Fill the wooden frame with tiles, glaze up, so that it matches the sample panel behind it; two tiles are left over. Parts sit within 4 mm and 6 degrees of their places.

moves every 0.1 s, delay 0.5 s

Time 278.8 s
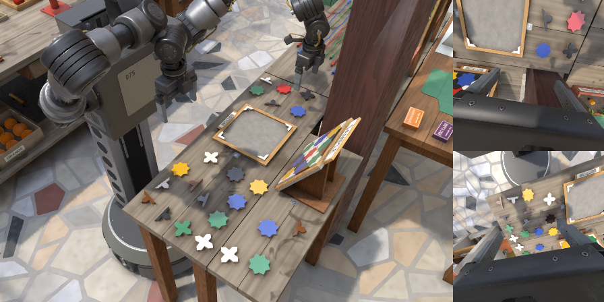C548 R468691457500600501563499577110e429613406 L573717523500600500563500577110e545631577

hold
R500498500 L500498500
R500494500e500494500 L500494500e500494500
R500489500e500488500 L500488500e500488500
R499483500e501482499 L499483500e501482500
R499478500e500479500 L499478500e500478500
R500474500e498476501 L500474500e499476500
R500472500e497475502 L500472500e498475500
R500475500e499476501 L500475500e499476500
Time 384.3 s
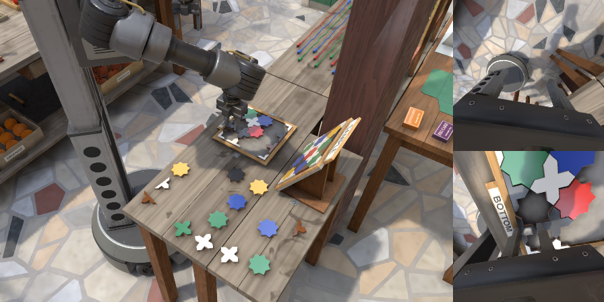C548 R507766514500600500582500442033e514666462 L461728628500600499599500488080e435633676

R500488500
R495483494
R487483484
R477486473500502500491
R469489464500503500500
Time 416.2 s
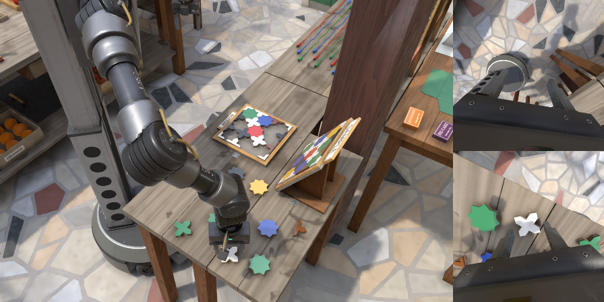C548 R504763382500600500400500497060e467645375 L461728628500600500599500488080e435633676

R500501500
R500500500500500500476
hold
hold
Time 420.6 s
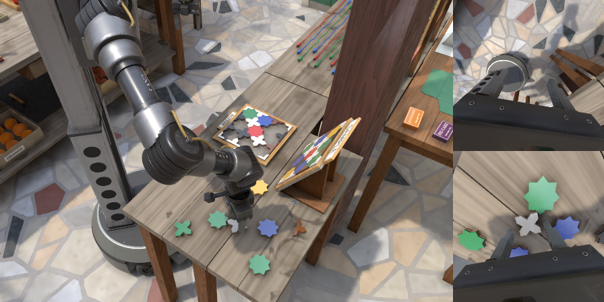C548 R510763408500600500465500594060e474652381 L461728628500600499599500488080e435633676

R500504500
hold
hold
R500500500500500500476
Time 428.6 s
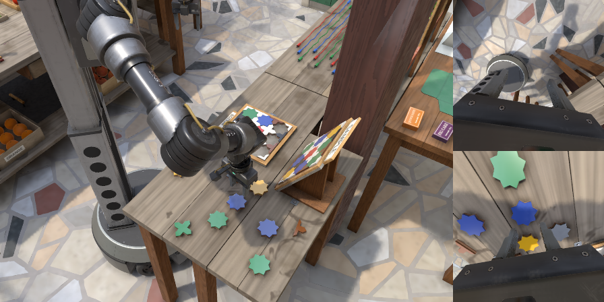C548 R514756431502600506429497570045e483652386 L461728627500600500599500489080e435633676

R551506476500489498500
R547507480500489498500
R540508483500490499500
R530509488500493499500
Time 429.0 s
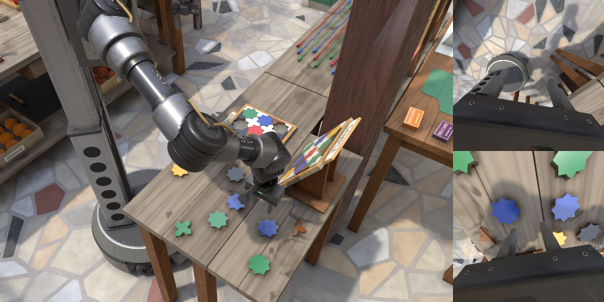C548 R533758416502600508418497557045e487651389 L461728627500600500599500488080e435633676

R522509492499495499500e521522556
R512506496e511517538
R506501499499499499500e504508517
hold
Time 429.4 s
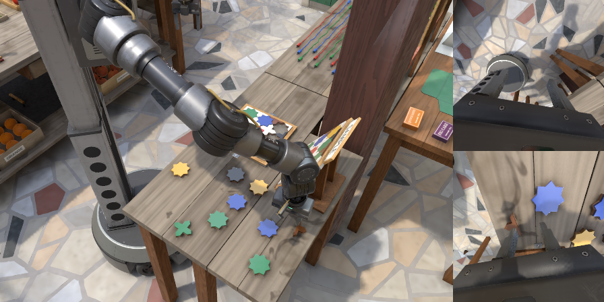C548 R552760406503599510410498544045e499654402 L461728627500600500599500488080e435633676

hold
hold
hold
hold
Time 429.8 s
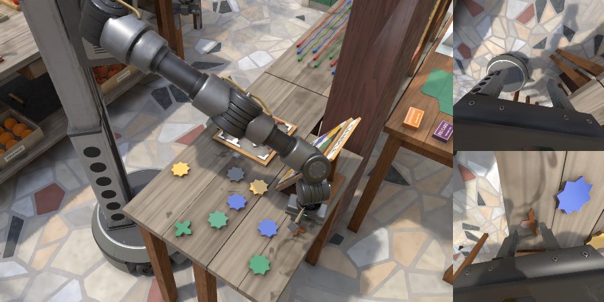C548 R560763403503599510407499538045e508661422 L461728628500600499599500488080e435633676

R499501501
hold
hold
hold
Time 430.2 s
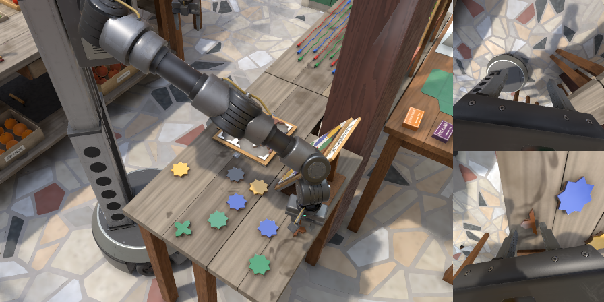C548 R560763403504599510407500538045e508662423 L461728627500600500599500488080e435633676

hold
R501507500500502500500
R502513499499504500500
R502515500499504500500
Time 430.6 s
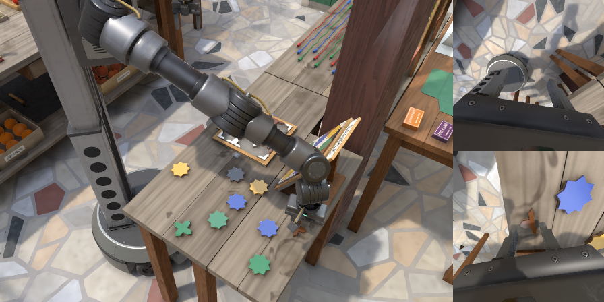C548 R560763403504599510407500538045e508662423 L461728628500600499599500488080e435633676

R502512500
R500509500
hold
R500501500e499499496
Re500498496
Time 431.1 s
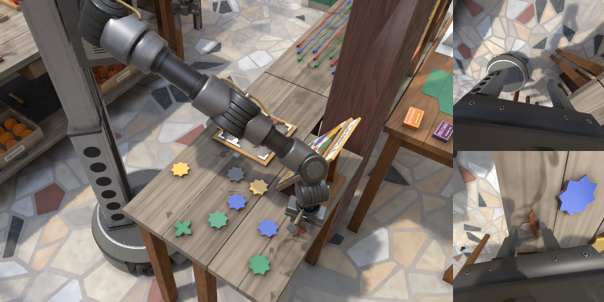C548 R560766403504599509408500540045e508666427 L461728627500600500599500489080e435633676

R500500500500499500500
R500500500500499500475
hold
hold
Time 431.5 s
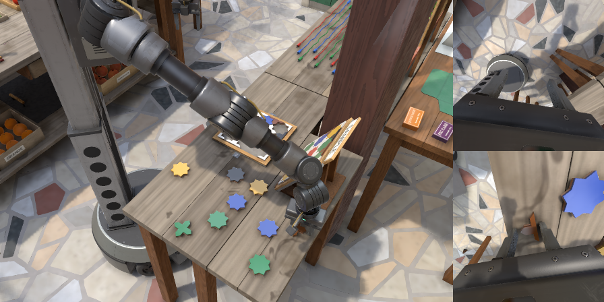C548 R561769403504600509409500542045e506669428 L461728627500600500599500488080e435633676

hold
R500499500
R500494499
R499489499
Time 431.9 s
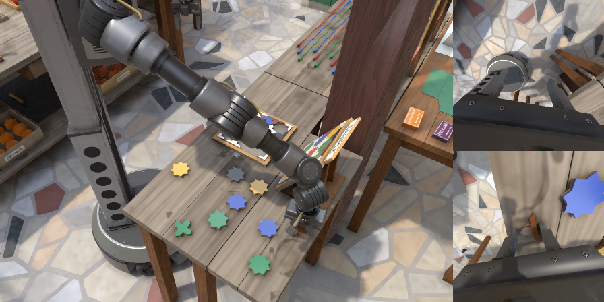C548 R561770403504600509409500541041e506669427 L461728628500600499599500488080e435633676

R491486502500498500500e501469465
R483484506500495501500e493465450
R478482509500492500500e484468445
R467485514500487500500e476476448
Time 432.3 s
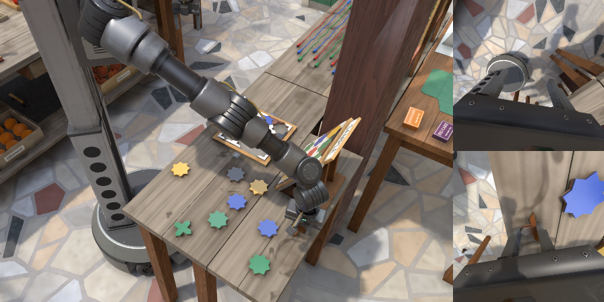C548 R561769403504600509409500541033e506669427 L461728628500600500599500488080e435633676

R457487519500483500500e472480452
R453489524500481500500
R453491528500480501500
R455494533500480501500
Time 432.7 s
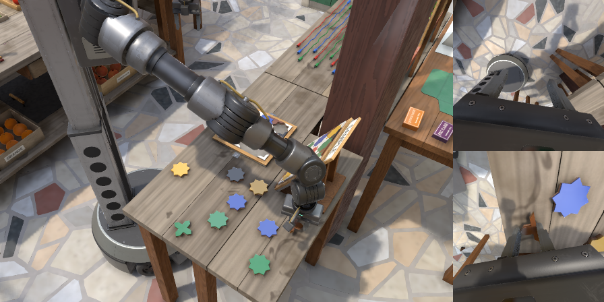C548 R557764405504600508407500538033e506658415 L461728628500600499599500488080e435633676

R458496536500480501500
R462497540500480501500
R467498544500480501500
R473499548500480501500
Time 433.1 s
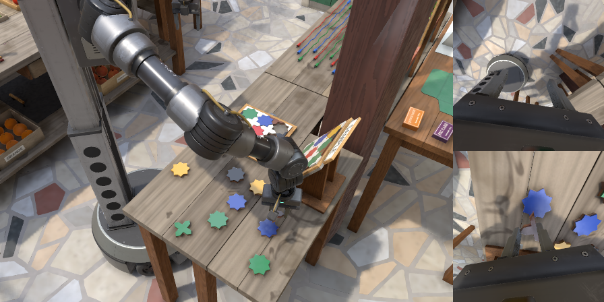C548 R540759413503600508401501515033e495649396 L461728627500600500599500488080e435633676

R479500551500480501500e519506521
R487501553500480501500e524509529
R494501554500480501500e526511535
R500502554500480501500e526512540
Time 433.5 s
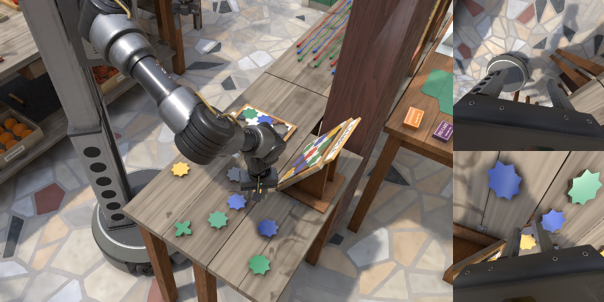C548 R524757428500600508401501486033e491647391 L461728627500600500599500489080e435633676

R505503554501480500500e527510545
R510505553501481500500
R512506551501480500500
R513506545501480501500
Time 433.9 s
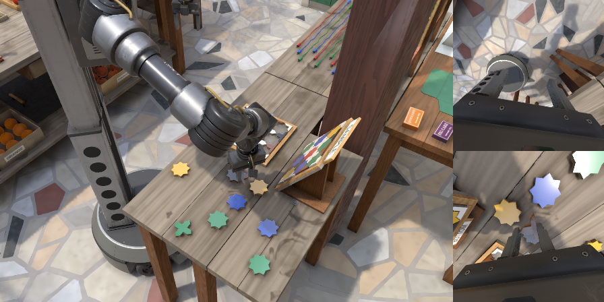C548 R517757449497600507409500459033e497650398 L461728627500600500599500488080e435633676

R513507538501481500500
R511509527501487500500
R507509516500492500500
R503505507
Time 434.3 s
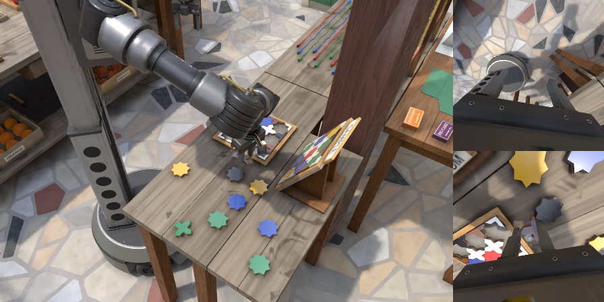C548 R519759471494600507424500435033e508654416 L461728627500600500599500488080e435633676

hold
R500500500
hold
hold
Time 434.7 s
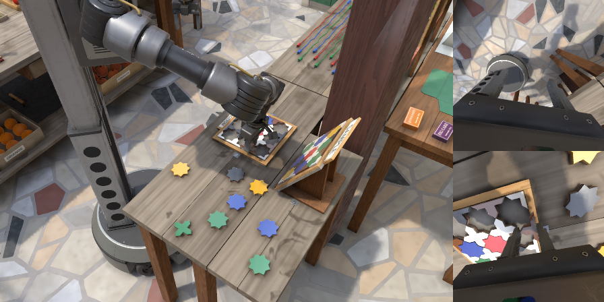C548 R524762485492599506440500420033e514657432 L461728628500600499599500488080e435633676

hold
hold
R500499499
hold
hold
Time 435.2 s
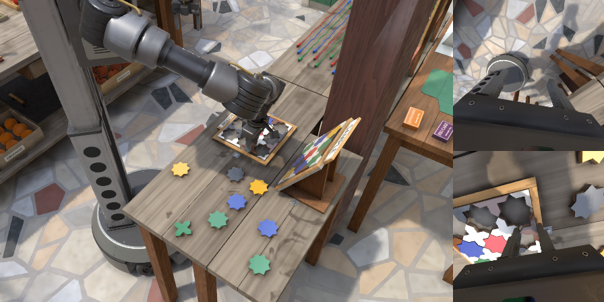C548 R525763486492599506442500419033e514658435 L461728628500600499599500488080e435633676

hold
R500501500
R500502500
R500503500
R500503500
R500503500
R500503500
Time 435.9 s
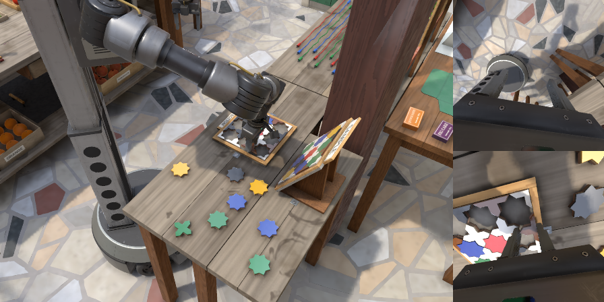C548 R525763486492599506442500419033e514658435 L461728628500600500599500489080e435633676

R500503500
R499503500
hold
hold
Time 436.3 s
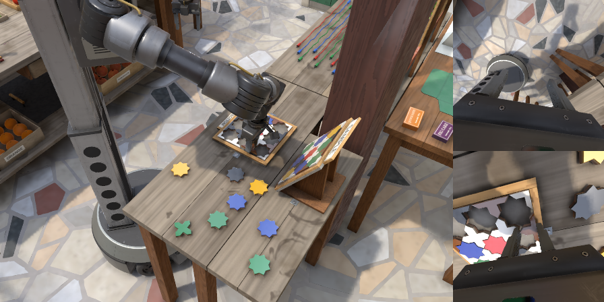C548 R525764486492599506442500419033e514659436 L461728628500600500599500488080e435633676

hold
R500500500500500500510
R500500500500500500507
hold
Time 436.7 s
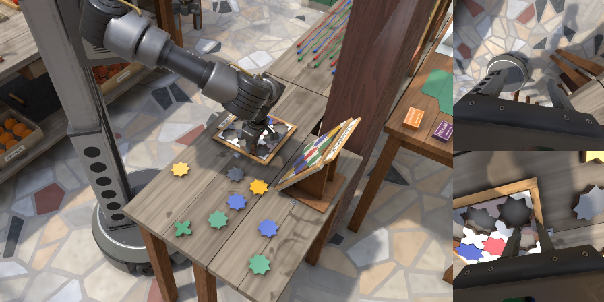C548 R525765486492599506442500419033e514659436 L461728628500600499599500488080e435633676

hold
R500498500
R500491499
R500484497
R497481488500499499500
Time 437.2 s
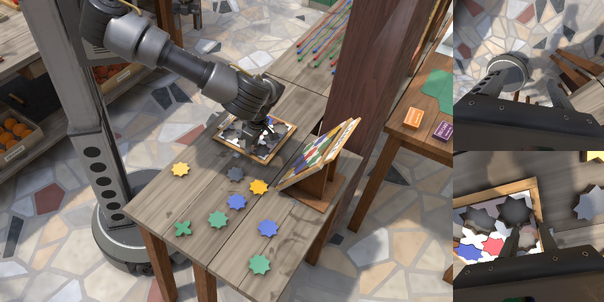C548 R525765486492600506442500419040e514660436 L461728628500600499599500488080e435633676

R494481476500497499533
R491486462500495499500
R489490453500494498500e489483458
R487494448499494498500e485484456
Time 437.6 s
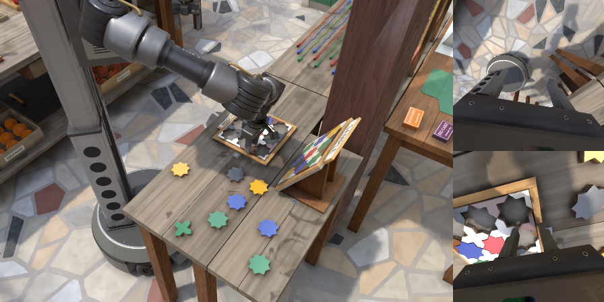C548 R525763486492600505442500419040e514659436 L461728628500600499599500488080e435633676

R487497447499494498500
R487500448499493498500
R487502449499493498500
R487504449499493498500
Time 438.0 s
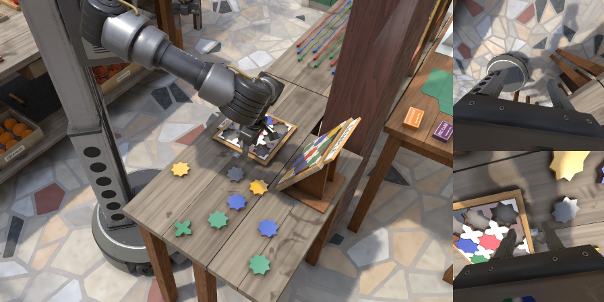C548 R522756475493600505446501416060e513654425 L461728628500600499599500488080e435633676

R488507450499494498500
R489511456498494498500
R492513465498494498500
R494514476499495499500
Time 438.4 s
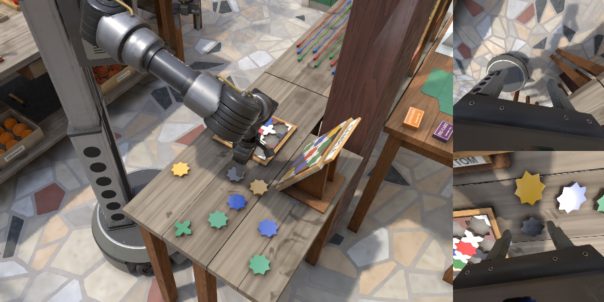C548 R517755453496600503454501411073e505648407 L461728628500600499599500488080e435633676

R497513487500497499500
R499508495
R500503499
hold
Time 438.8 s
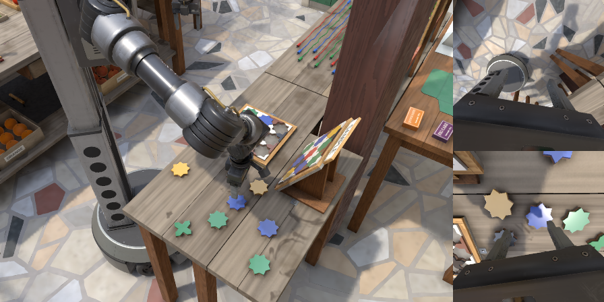C548 R512759434499600501462500407073e495646394 L461728627500600500599500489080e435633676

hold
R500501500
R499506500
R499512501499500500500
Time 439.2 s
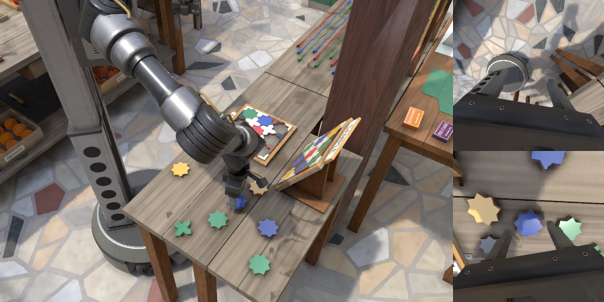C548 R511763429500600501466501406073e491648391 L461728628500600499599500489080e435633676

R499514501
R500512500e504505506
R500507500
R500504500
R500501500
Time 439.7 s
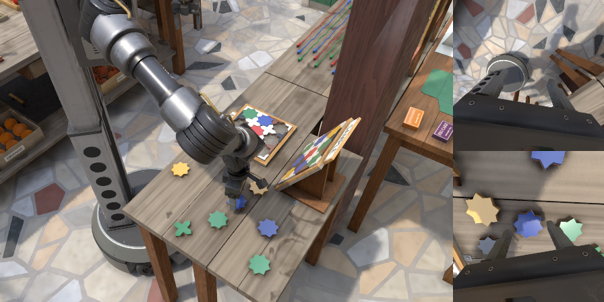C548 R510765429500600500466500406073e491648392 L461728628500600500599500488080e435633676

hold
R500500500500500500475
hold
R500500500
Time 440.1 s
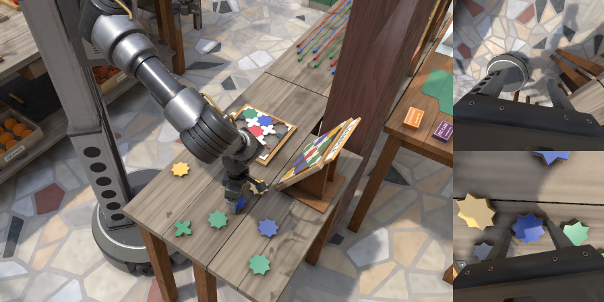C548 R510769430500600500466500406073e493651394 L461728627500600500599500488080e435633676

hold
hold
hold
R500499500
R500493500
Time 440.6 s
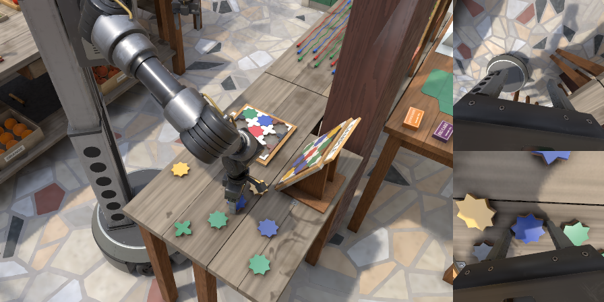C548 R510769429500600500466500406067e493651394 L461728627500600500599500488080e435633676

R500487502
R501480512
R502478525500499500500
R502480540
R503485551500498500500
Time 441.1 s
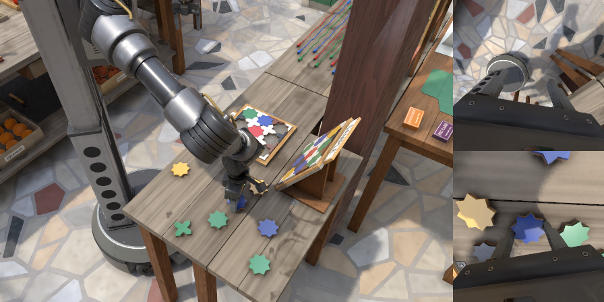C548 R510769429500600500466500406060e493651394 L461728627500600500599500488080e435633676

R503489557500497501500
R503493558e530506543
R503495559500498500500
R503496558500498500500
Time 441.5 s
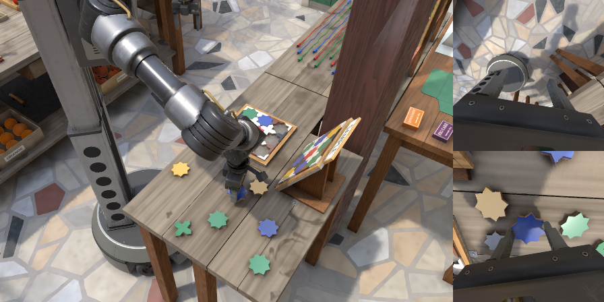C548 R511761436500600500467500406060e494648394 L461728627500600500599500488080e435633676

R503498558500497500500
R503499558
R502501558500498500500
R503502558500498500500e512507556
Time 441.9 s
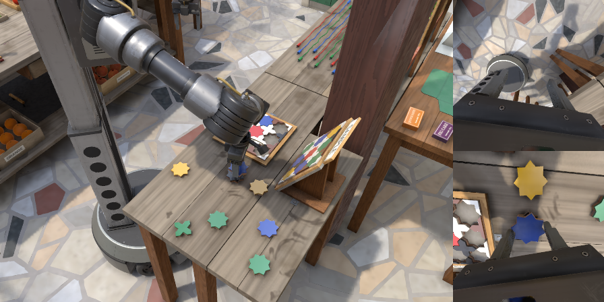C548 R512757459500600500469500405060e505650408 L461728628500600500599500488080e435633676

R503503557500497500500e509506557
R504504557e505506557
R502507552500498499500
R502508546500498499500
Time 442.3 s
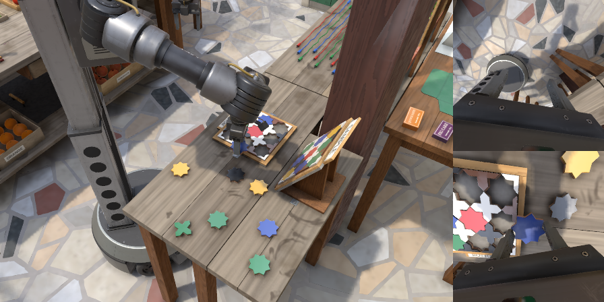C548 R514756483500600500472500404060e514654428 L461728628500600500599500488080e435633676

R501510533
R501510521501499500500
R501507509
hold
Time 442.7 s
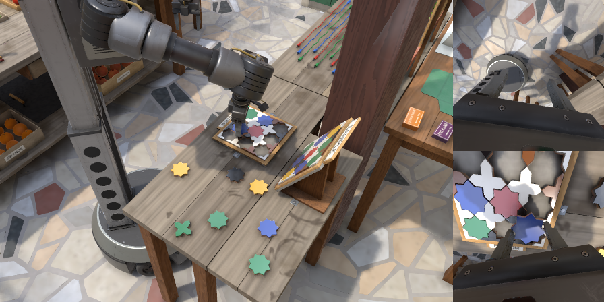C548 R516758506499600500475500403060e518657451 L461728628500600500599500488080e435633676

hold
hold
hold
R500501500
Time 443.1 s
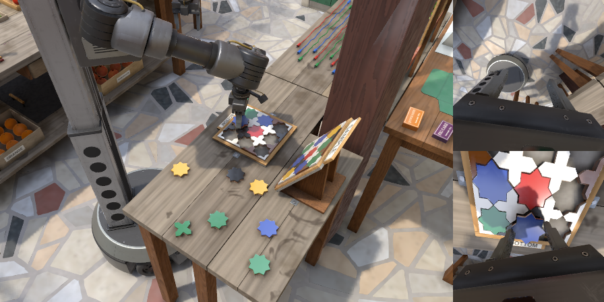C548 R516762519500600500477500403060e516661466 L461728628500600499599500488080e435633676

R500503499
R499504499
R499504500
R500504500
R500504500
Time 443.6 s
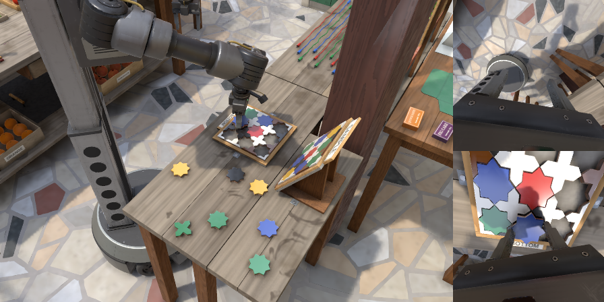C548 R516763519500600500478500403060e516661467 L461728628500600499599500488080e435633676

R500504500
hold
R500501500
hold
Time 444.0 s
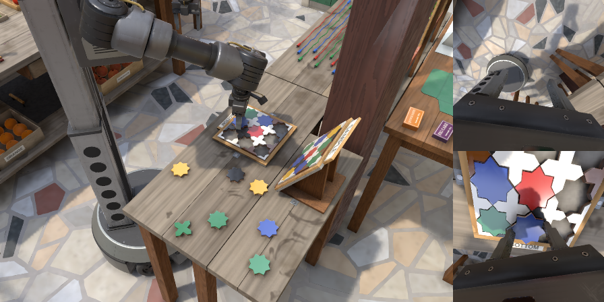C548 R516764519500600500478500403060e515662467 L461728627500600500599500489080e435633676

hold
R499500500500500500510
R499500500500500500506
hold
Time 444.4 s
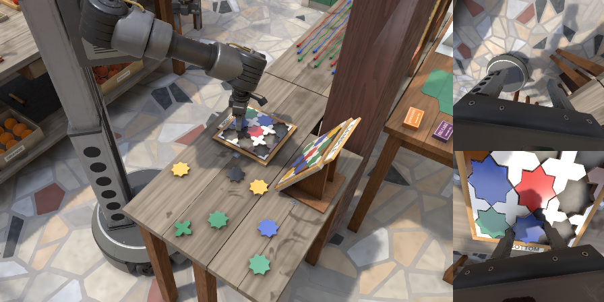C548 R516766519500600500477500403060e515663468 L461728628500600500599500488080e435633676

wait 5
R500496499
R500489499
R496483495
R486481486
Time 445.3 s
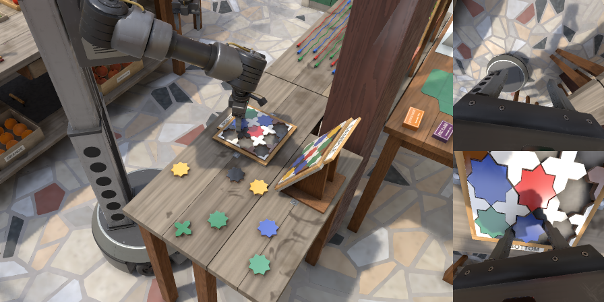C548 R516766519500600500478500403066e515663468 L461728628500600499599500488080e435633676

R475483474500501500506
R466487465
R461492460499501500500
R460496458499501500500e497502467
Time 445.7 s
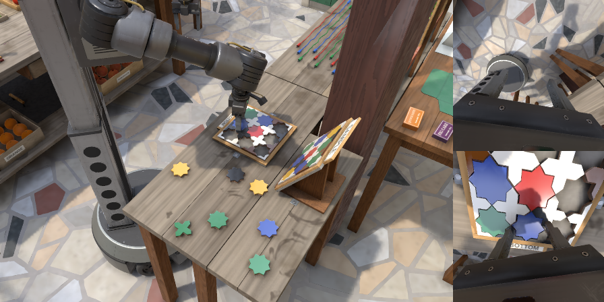C548 R516764519500600500478500403066e515662467 L461728628500600499599500488080e435633676

R459498458
R459499458500501501500
R459500459500501501500
R460502459500501500500
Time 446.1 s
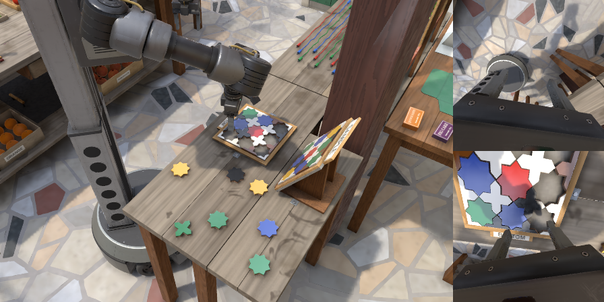C548 R507757510500600500477500403072e517660457 L461728628500600499599500488080e435633676

R459504459500501500500
R459506458
R461508461e479512466
R466510466500501500500
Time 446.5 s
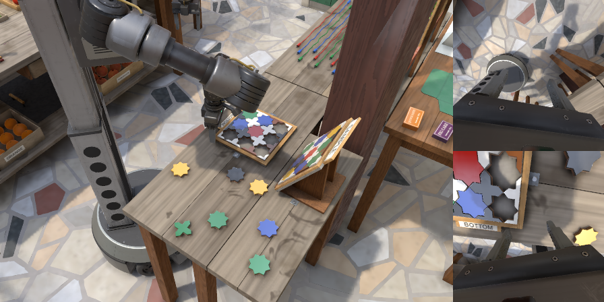C548 R490756493500600500475500403072e514662443 L461728628500600499599500488080e435633676

R473512473
R482514481
R491511490
R497506497
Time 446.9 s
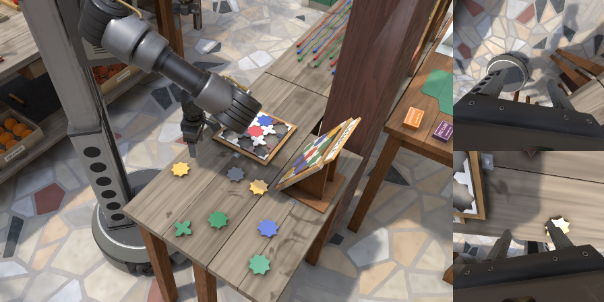C548 R474757476500600500474500403072e508667429 L461728628500600499599500488080e435633676

R500501500
hold
hold
R499507500
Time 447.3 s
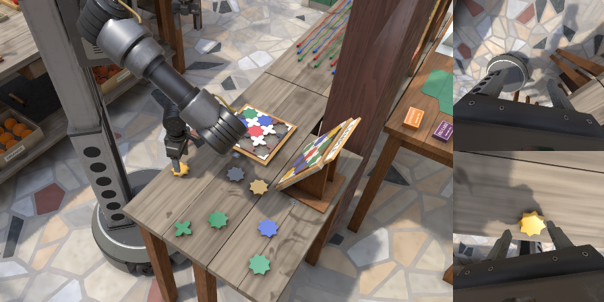C548 R462762465500600500473500404072e498671416 L461728627500600499599500488080e435633676

R499513500500501501500
R499515500
R500511500500500500500
R499507501
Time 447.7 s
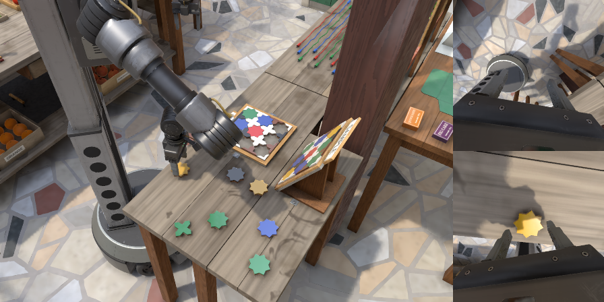C548 R461763464500600500473500404072e497672414 L461728628500600499599500489080e435633676

R500504501
hold
hold
hold
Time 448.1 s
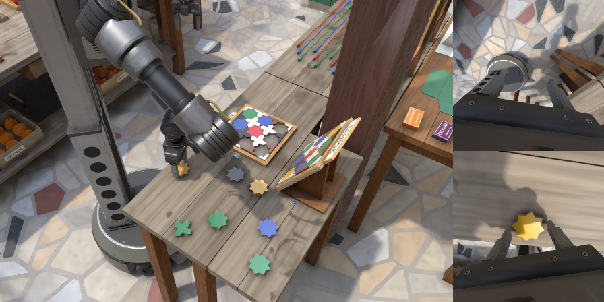C548 R461767464500600500472500404072e495674413 L461728627500600500599500488080e435633676

R500500499500500500476
hold
hold
hold
